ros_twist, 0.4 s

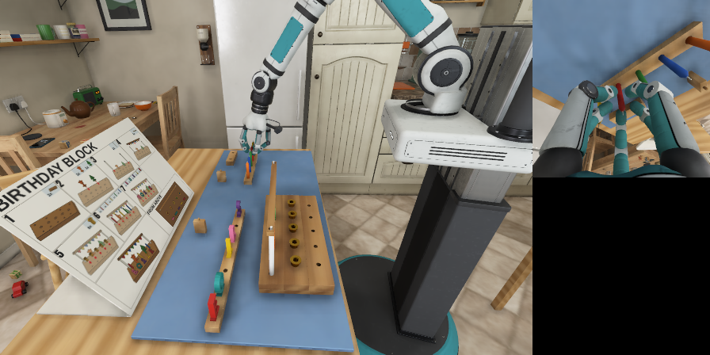R 615 -16 76, 21 5 -98, 95 22 22, 29, tips 0 -23 147, 22 -7 146, 13 18 146, -14 18 147, -22 -7 147. Base. Camera 311 825 473, 25 -83 -51, -96 -27 -2

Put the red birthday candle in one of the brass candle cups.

twist: {linear: {x: 0.000, y: 0.000, z: 0.000}, angular: {x: 0.00, y: 0.00, z: 0.00}}
gripper: {position: 0.017}
thumb: {thumb_x: 0.000, thumb_y: 0.017, thumb_z: 0.000}
index: {index_x: -0.014, index_y: 0.006, index_z: 0.000}
middle: {middle_x: -0.009, middle_y: -0.012, middle_z: 0.000}
ring: {ring_x: 0.011, ring_y: -0.015, ring_z: 0.001}
little: {little_x: 0.016, little_y: 0.006, little_z: 0.000}
cmd_vel: {linear: {x: 0.000, y: 0.000}, angular: {z: 0.000}}
